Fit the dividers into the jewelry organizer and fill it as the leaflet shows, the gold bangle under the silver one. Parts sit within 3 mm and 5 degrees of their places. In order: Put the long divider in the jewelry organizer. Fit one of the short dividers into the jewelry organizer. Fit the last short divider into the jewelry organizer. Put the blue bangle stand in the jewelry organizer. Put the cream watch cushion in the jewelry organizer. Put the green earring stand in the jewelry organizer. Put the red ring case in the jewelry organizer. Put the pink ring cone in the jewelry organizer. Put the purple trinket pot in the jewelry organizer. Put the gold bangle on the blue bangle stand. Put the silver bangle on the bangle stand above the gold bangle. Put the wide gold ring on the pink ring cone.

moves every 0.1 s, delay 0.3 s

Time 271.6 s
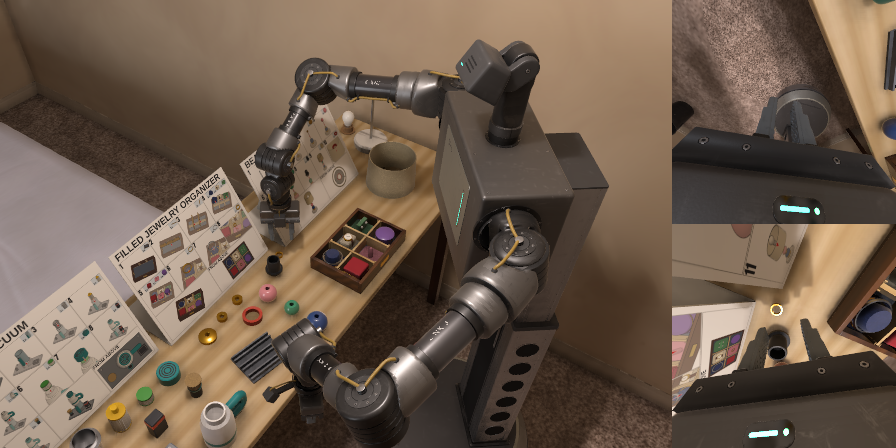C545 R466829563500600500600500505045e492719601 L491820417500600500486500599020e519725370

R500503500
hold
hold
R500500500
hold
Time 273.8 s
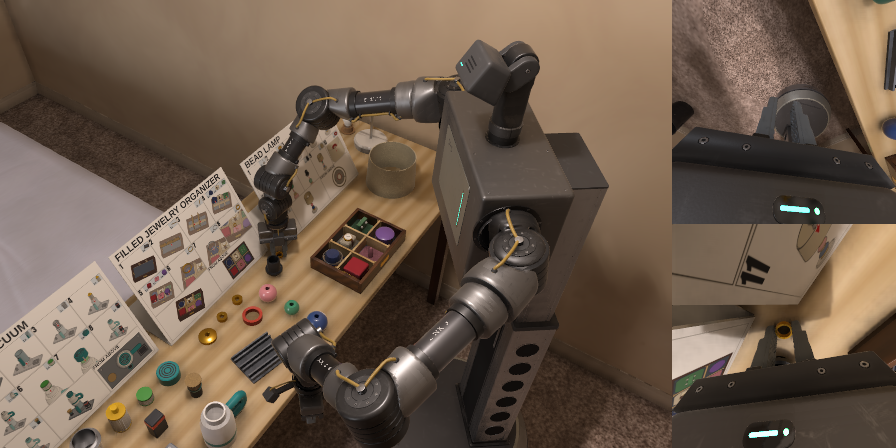C545 R462849564500600500598500518022e493735594 L491820417500600500486500599020e519725370

hold
R500487500
R501473500
R505463500
R511460499
R524466499
R538476499
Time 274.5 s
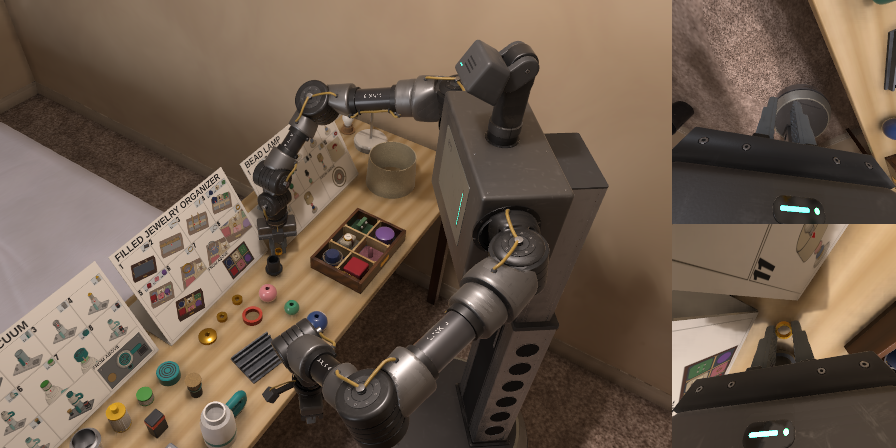C545 R462844564499600500598501518022e493731596 L491820417500600500486500599020e519725370

R548486498
R553495497
R554499497
R553500497e506505508
R554501497e504506505
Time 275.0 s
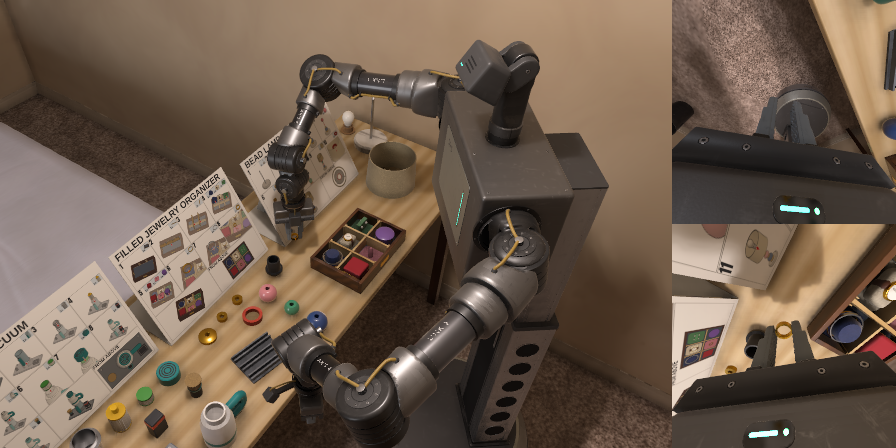C545 R478828563499600500598501518022e496720608 L491820417500600500486500599020e519725370

R555501497
R554501497
R552502497
R547504497e504527495
R541508497e505530493
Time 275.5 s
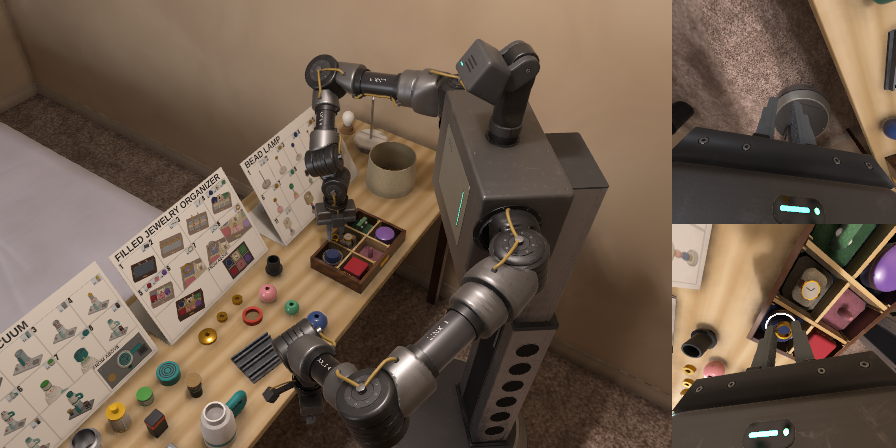C545 R508828562499600500598501518022e499724613 L491820417500600500486500599020e519725370

R527513498
R513514499
R505509500
hold
hold
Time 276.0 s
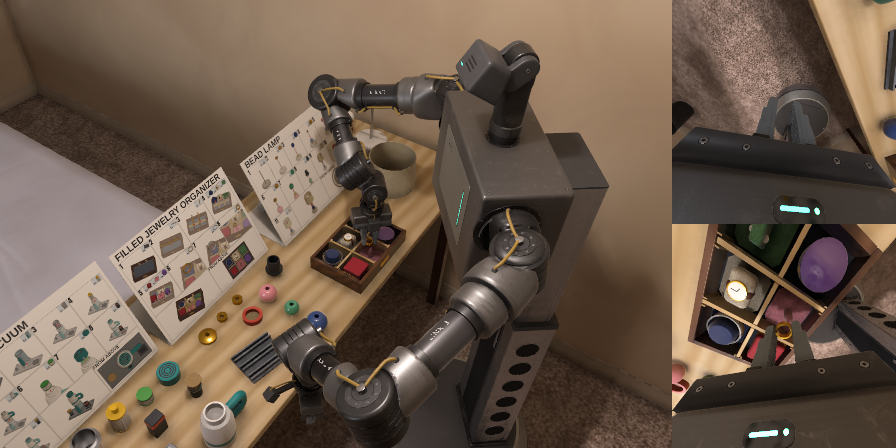C545 R531831560500600500598501518022e501737610 L491820417500600500486500599020e519725370

R500500500
R500502500
R499508500
R499515500
R500520500
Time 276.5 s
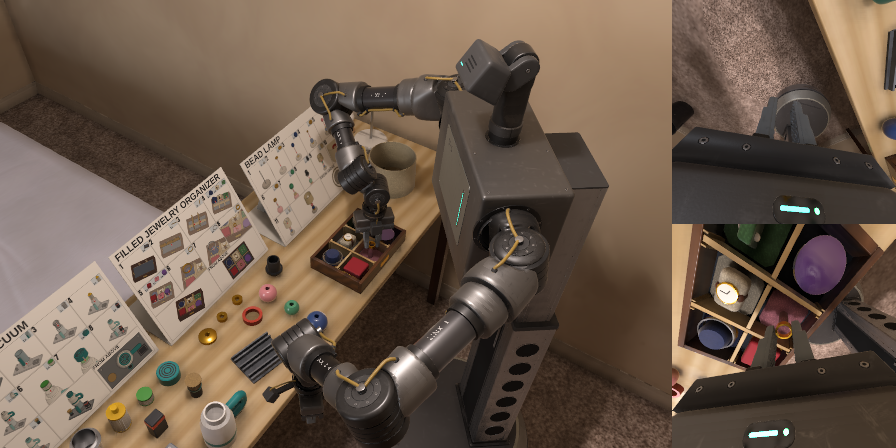C545 R532834560500600500598500518022e502739610 L491820417500600500486500599020e519725370

R500521501
R500517500
R500512500500500500510
R500506500
hold
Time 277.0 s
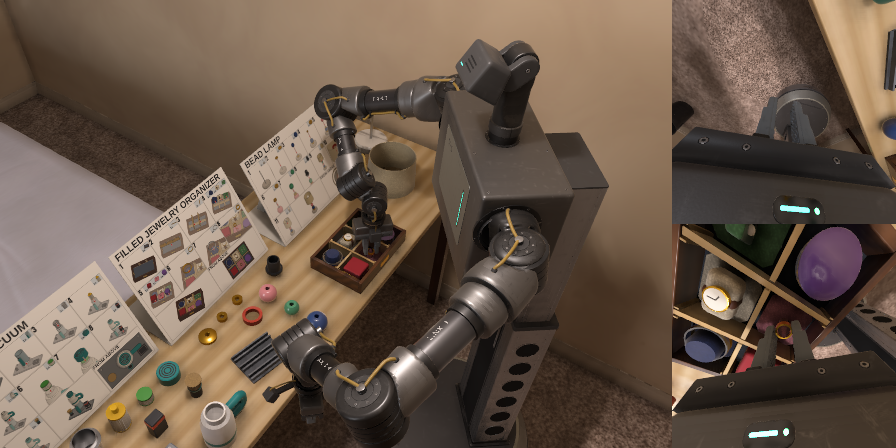C545 R532841560500600500598500518022e506745611 L491820417500600500486500599020e519725370

hold
hold
hold
R500488500
R500475500
R500467499
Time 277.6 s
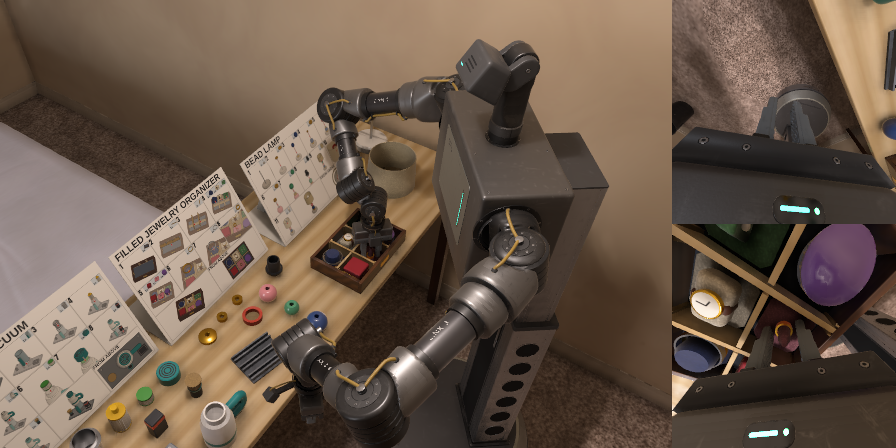C545 R532845560500600500598500518032e507747612 L491820417500600500486500599020e519725370

R500465500500500500512e484474492
R498470504
R495477508500500500531
R492483512
R490486515500500500535
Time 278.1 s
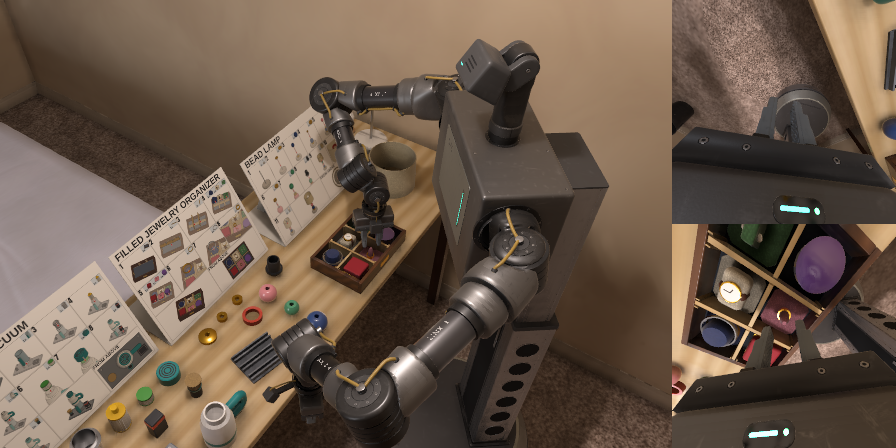C545 R531830561500600500598500518032e502738610 L491820417500600500486500599020e519725370

R489487516
R488488516500500500525
R489489515
R490490514501500500512
R492492511
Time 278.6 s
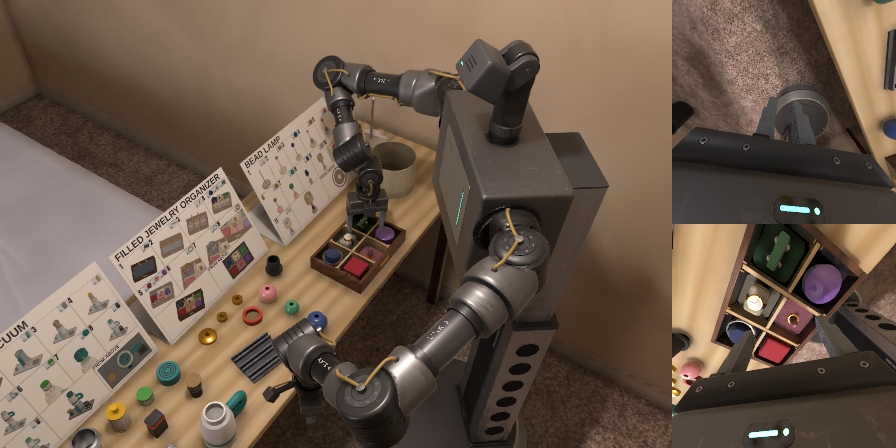C545 R526822568500600499598501518091e504728619 L491820417500600500486500599020e519725370

R494495507500500500500
R497498504
R499499501
hold
hold
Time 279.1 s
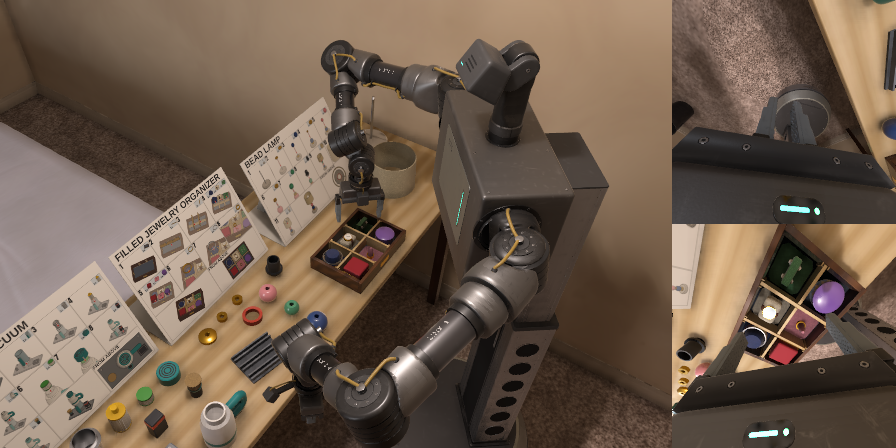C545 R522817574500600500598500518110e510721627 L491820417500600500486500599020e519725370

hold
hold
hold
hold
hold
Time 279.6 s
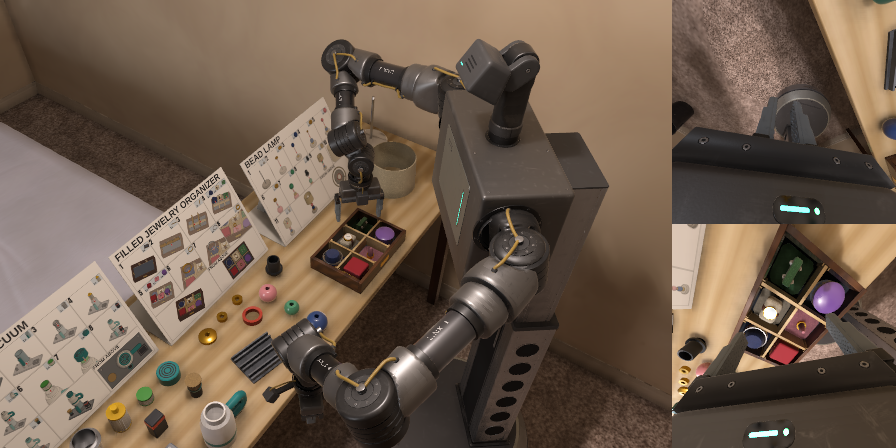C545 R522817574500600500598500518110e510721628 L491820417500600500486500599020e519725370

hold
hold
hold
hold
hold
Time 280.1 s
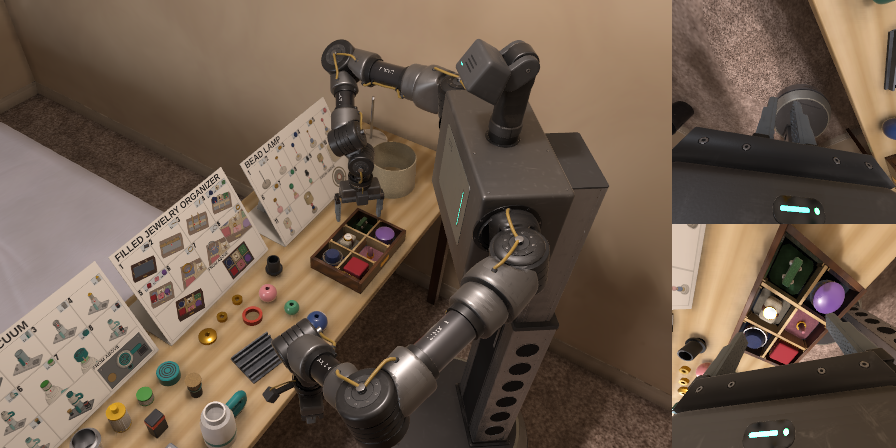C545 R522817574500600500598500518110e510721628 L491820417500600500486500599020e519725370

done
